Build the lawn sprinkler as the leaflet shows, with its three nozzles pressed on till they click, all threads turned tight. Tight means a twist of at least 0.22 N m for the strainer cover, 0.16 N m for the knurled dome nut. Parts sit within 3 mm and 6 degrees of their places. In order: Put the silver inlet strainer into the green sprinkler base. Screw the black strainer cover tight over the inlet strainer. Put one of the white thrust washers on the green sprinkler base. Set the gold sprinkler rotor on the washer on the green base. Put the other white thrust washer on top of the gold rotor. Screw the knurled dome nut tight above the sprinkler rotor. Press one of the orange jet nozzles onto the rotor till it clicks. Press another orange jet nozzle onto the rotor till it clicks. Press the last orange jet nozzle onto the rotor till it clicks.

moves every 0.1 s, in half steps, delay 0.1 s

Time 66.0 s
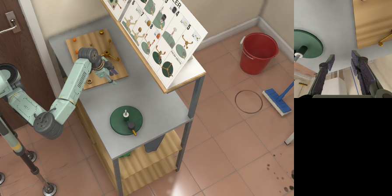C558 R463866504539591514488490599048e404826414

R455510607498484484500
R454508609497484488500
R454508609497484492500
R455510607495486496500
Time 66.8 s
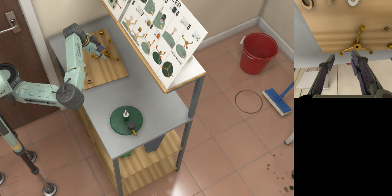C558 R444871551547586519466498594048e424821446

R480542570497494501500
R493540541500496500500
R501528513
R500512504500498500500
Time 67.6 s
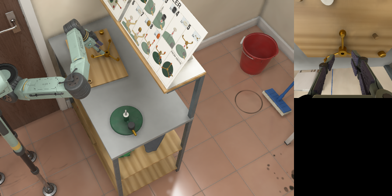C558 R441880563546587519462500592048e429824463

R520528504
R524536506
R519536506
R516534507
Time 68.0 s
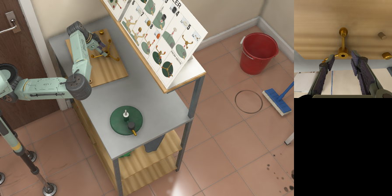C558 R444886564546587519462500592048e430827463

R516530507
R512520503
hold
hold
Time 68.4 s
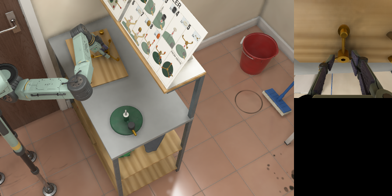C558 R447891565546587519462500592048e431830464

R499498502502502501475
hold
R500500500500500500500
hold
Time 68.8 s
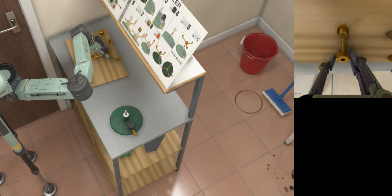C558 R447891565546587519463499593043e431830464

hold
hold
hold
hold
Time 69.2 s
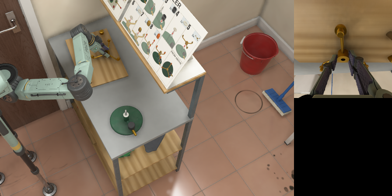C558 R447891565546587519462500593032e431830464

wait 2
R501482494500502500500
R505464483500504500500
R516452454502510501500
R524454425501516503500e483484435
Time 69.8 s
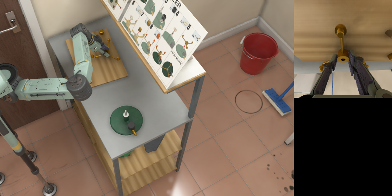C558 R447888564546587518463500593032e430828463

R530458404501520503500e477488424
R533464396498524504500
R534472395498528504500
R534476393499530502500
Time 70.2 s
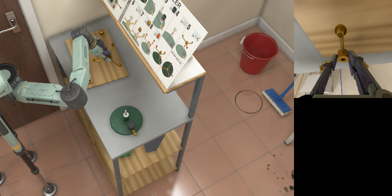C558 R453879546547588513476499597032e426825448

R533478390499532502500
R534478393499534502500
R535476391499534502500
R534476395498534499500
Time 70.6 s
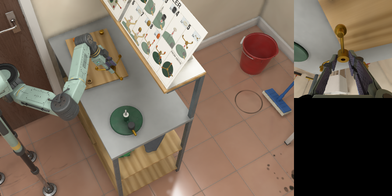C558 R459875527547588504495498600032e418823433

R532476394498534499500e463494451
R532476394498534499500
R534478393498532499500
R534478393496532498500
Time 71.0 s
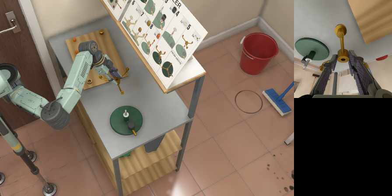C558 R466870502546588491521499598032e410822422

R534478393497530497500
R533478392497528497500
R532478394497524497500
R530482402499520497500
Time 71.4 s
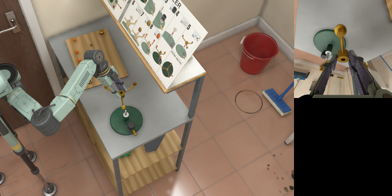C558 R474866480544588480542500591032e402820414

R524492421499514497500
R517502442499508497500
R508504473
hold
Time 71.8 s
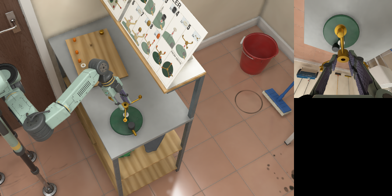C558 R478864465543587475551500586032e396820409

hold
hold
R500498500
R500502500500504500500
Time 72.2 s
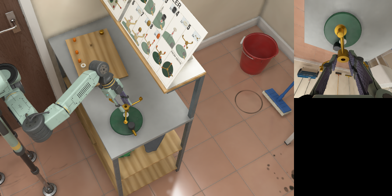C558 R479864462543587475551500586032e395820408

R498510499500508500500
R498518499498510499500
R500522500
R499522502e505514498
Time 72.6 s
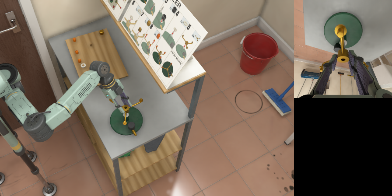C558 R479867462542586472556500583032e396821409

R500522500
R498522499
R500526500
R500532500
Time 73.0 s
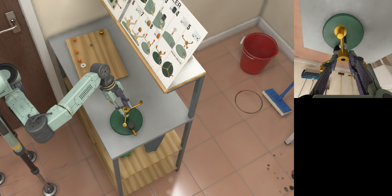C558 R479872462542586472556500583032e397823409

R500530500
R500522500
hold
hold
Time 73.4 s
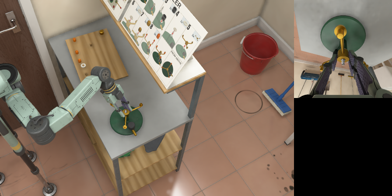C558 R479877462542586472556500583032e398826408

R500498500
hold
R500500500500500500512
hold
hold
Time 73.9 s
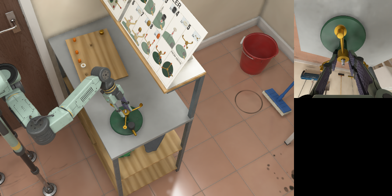C558 R479877462542586472556500583034e398826408

hold
hold
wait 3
R500478500
R500456500
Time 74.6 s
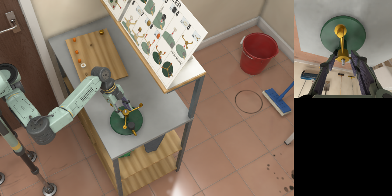C558 R479878462542586472556500583044e398826408

R497444503
R490450513503498499497
R473462536504496500500
R456478559505496498500
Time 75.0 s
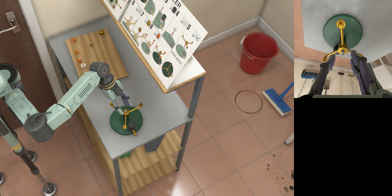C558 R478868463542586473555499583044e397821409

R445494580508494497500e512496512
R439506589508492497500e517502512
R434512591510492498500e521504516
R433516593512492499500
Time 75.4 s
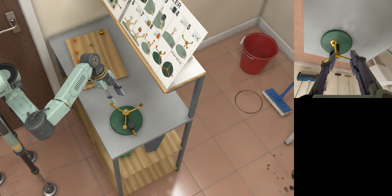C558 R468866478545587479552494585041e398820411

R434516591512492503500
R433518593510490507500
R434518591509490510500
R433518593509490515500
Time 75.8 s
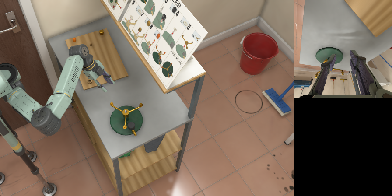C558 R454869496545588487547488588041e404820416

R433518593508492521500
R433518593508492526500
R432518590507494529500
R431520592506494531500
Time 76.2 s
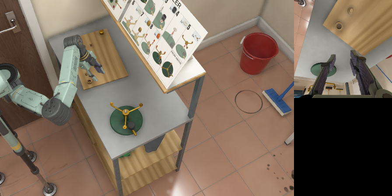C558 R440872515534594495543489590041e414819428

R432522590504494530500
R435526587504494530500
R437534584503494528500
R443544573502496525500
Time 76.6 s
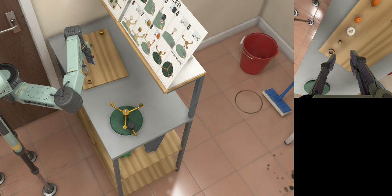C558 R426877534514599498541496591041e423822445

R459546552503496519500
R478542530504498511500
R493526510
R497510503502500501500
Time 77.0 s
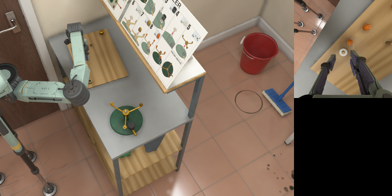C558 R417886545501600499539500592041e428828456

hold
hold
R503512499
R503524499
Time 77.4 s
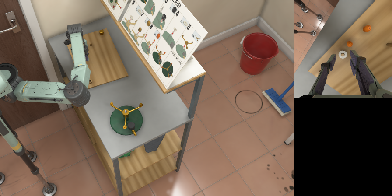C558 R417887545500600500539500592041e429829456

R501530498
R499526497
R500516500
hold
